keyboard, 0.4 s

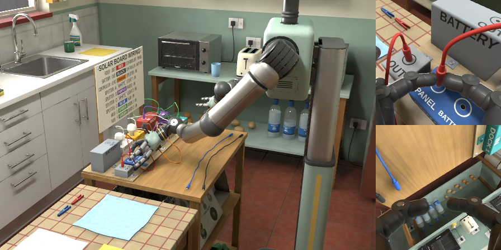R 141 813 2146, -9 77 63, -75 -47 46, 20, tips 0 -20 129, 23 101 131, 0 17 131, -23 102 129. L -246 870 1811, -84 47 -28, -31 0 95, 5, tips 0 14 130, 23 -77 145, 0 -9 131, -23 -78 145. Base. Camera 947, 0 37 93, 100 -1 0

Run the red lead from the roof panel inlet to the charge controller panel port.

L> a1 f3 s1 x5
